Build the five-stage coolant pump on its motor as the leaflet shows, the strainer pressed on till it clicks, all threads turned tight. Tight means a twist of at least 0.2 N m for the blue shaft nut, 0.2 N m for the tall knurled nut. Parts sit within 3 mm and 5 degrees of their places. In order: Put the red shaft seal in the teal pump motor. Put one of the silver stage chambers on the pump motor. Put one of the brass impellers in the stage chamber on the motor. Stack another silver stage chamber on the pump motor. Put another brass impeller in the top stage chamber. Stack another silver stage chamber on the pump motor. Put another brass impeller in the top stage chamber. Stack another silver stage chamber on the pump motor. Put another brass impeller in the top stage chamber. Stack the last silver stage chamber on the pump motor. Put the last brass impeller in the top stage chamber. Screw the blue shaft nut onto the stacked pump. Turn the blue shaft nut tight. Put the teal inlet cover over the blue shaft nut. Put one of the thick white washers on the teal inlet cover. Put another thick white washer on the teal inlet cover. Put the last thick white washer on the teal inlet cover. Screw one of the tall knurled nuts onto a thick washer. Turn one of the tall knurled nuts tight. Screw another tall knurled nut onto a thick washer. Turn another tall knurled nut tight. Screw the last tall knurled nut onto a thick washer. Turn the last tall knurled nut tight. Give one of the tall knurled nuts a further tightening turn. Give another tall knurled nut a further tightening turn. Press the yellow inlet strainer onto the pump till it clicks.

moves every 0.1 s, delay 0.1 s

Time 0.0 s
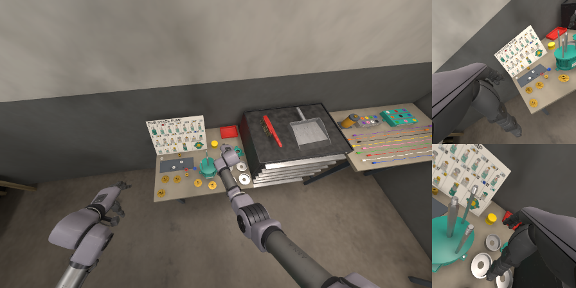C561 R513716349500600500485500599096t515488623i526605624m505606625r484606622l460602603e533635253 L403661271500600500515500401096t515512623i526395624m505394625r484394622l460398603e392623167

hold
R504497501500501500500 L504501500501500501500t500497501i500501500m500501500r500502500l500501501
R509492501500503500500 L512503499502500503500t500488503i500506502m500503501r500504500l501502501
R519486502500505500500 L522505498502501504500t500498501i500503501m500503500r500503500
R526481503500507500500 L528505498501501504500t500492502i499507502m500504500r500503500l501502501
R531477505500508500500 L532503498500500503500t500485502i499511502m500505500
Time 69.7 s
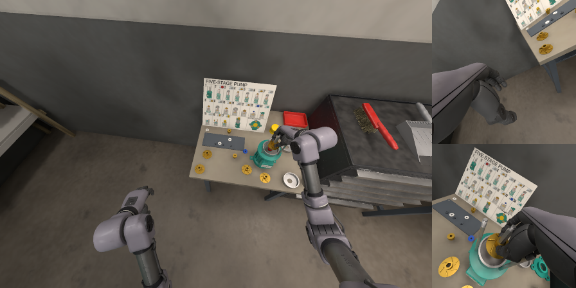C561 R572651336479598497497502600006t516531624i522560625m505545563r488543556l472540551e590642241 L429664269495600498512499401059t515490625i524416626m505416625r486415622l464416609e463652182

R500509499500505500500
R500507500500505500500
R500504500500504500500
R500501500500503500500
R500500500500502500500
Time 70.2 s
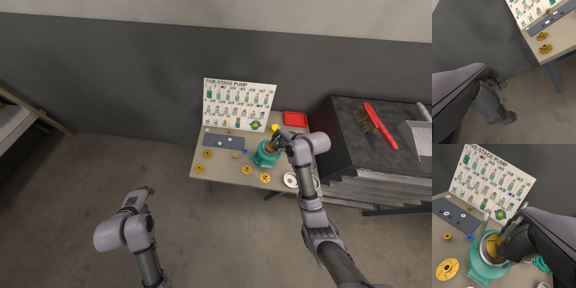C561 R572655336479598499505502600006t515531624i522560625m505545563r488543556l472540551e587644239 L429664269495600498512499401059t515490625i524416626m505416625r486415622l464416609e463652182

R500500500500502499500
R500500500500502499500
R500500500500502500500
hold
hold
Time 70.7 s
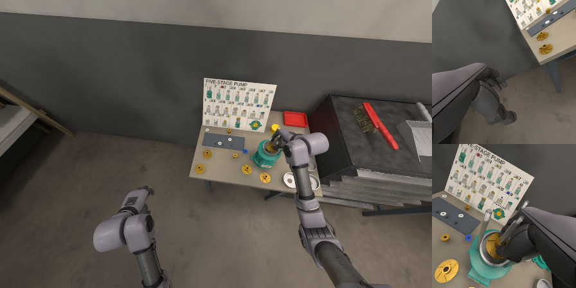C561 R572655336479598500509502600006t515531624i522560625m505545563r488543556l472540551e586645239 L429664269495600498512499401059t515490625i524416626m505416625r486415622l464416609e463652182

hold
Rt502511497i499491497
R500498500t501500500i500499500
R500492500501499500500t500499500i500501500
R499485500
R500477500500500500500t500499500i500500499
R500471500t500497500i500503500m500499502r500499502l500499502
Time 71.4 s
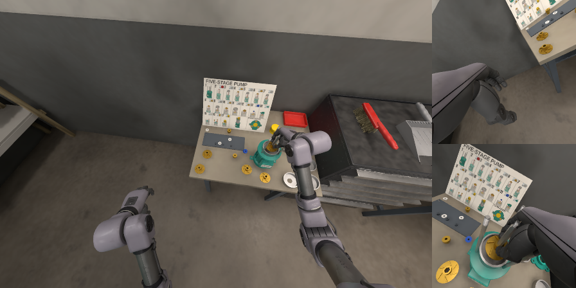C561 R572649336479598500508501600008t515530624i522561625m505545563r488543556l472540551e587643241 L429664269495600498512499401059t515490625i524416626m505416625r486415622l464416609e463652182

R500464500i500504501m500499506r500498505l500499504
R500460500i500504501r500497507l500499504
R501464501t500499500m500500506r500498506l500499505
R500470501m500500506r500499504l500499504
R500478500r500500503l500499503
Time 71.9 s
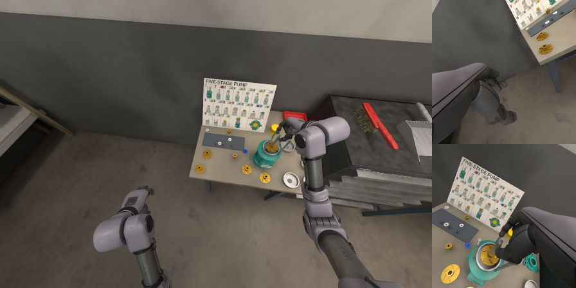C561 R572631336479598500509501600013t515527624i522566626m505544571r489540564l473538557e589638251 L429664269495600498512499401059t515490625i524416626m505416625r486415622l464416609e463652182

R500486500l500499502
R500494500m500500501
R500498500
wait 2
Rt500499501i500502501m500500501
Rt500491502i501512502m500501512
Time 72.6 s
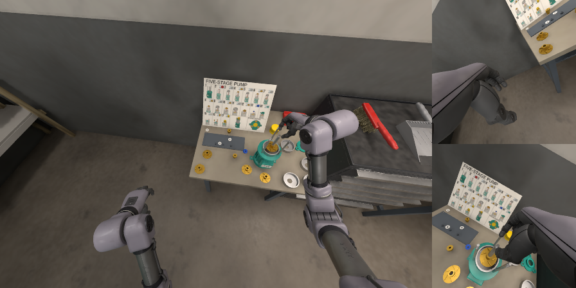C561 R572627336479598500509502600013t515527624i522566626m505544574r489540566l473537559e589636253 L429664269495600498512499401059t515490625i524416626m505416625r486415622l464416609e463652182

Rt500477502i502523502m500512533
Rt500468499i503532499m500541546
Rt501472497m500555535
Ri501515497m500544516
Rt500493498m500526502
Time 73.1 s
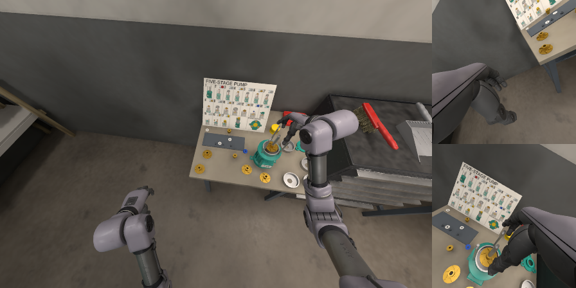C561 R572627336479598500509502600093t515490624i526602626m505596626r489540566l473537559e590636253 L429664269495600498512499401059t515490625i524416626m505416625r486415622l464416609e463652182

hold
hold
R506499501502500499500t500503501i499493501m500496500
R514498503503501498500t500507501i499489501m500491499
R522498505505501496500t500509501i499488501m500489500
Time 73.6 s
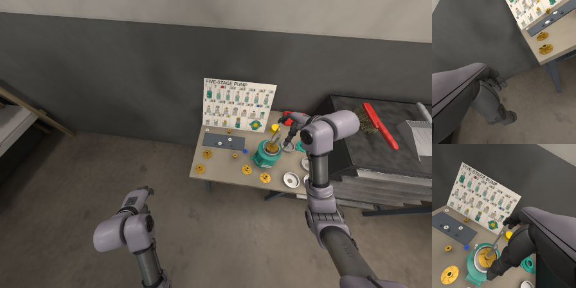C561 R575627336481598502509499600093t515491624i525598625m505601625r489540566l473537559e593636252 L429664269495600498512499401059t515490625i524416626m505416625r486415622l464416609e463652182

R526498506506501496500t500510500i499490500m500489500
R524498505506501496500t500510500i499490500m500489500
R520499504505501496500t500510500i499490500m500489500
R513502504504501498500t500511500i499489500m500490500
R509505503503501499500t500511500i499489500m500490500
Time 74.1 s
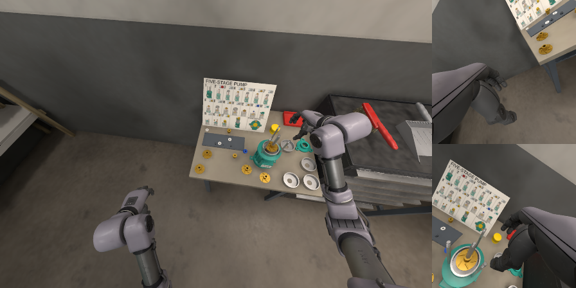C561 R586627339487598512510490599059t515508624i524581625m505583625r489540566l473537559e605632246 L429664269495600498512499401059t515490625i524416626m505416625r486415622l464416609e463652182

R509512502502501498500t500511500i499489500m500489500
R510519502503501498500t500510500i499490500m500489500
R513528503503501498500t500510500i500495500m500489500
R516534503504501497500t500510500i500495500m500495500
R520542504505501496500t500502500i500499500
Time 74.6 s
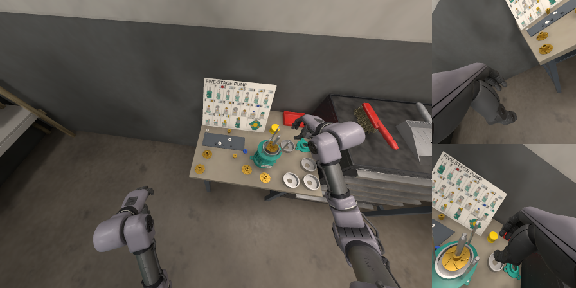C561 R592638341491598517512484598028t515524625i522568625m505567625r489540566l473537559e608633238 L429664269495600498512499401059t515490625i524416626m505416625r486415622l464416609e463652182

R521547505505501496500t500504499i500495499m500497499
R521548505505502497500t500501500i500498500m500498500
R521548505506502496500i500501500m500500501
R522549505506502496500t500508498i500497499m500497499r500500499l500500499
R521547504505502496500t500501500i500499500m500499500r500500501l500500501
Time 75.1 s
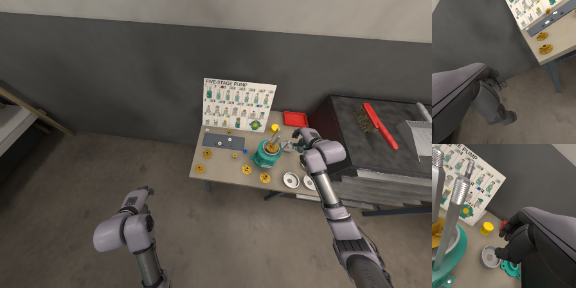C561 R604663344498597526513474596022t515528624i522565625m505566625r489540566l473537559e606638228 L429664269495600498512499401059t515490625i524416626m505416625r486415622l464416609e463652182

R519544504505502496500t500502499m500498499r500500501l500501500
R517540504505501497500t501508498i500497499m500495498r500500498l500501498
R514532504504501498500t500500501i500500501m500499500r500500499l500500499
R512525503503501498500t500505499i500497499m500498499r500500499l500500499
R508517502502501498500t499495502i500502501m500504502r500500501l500499502
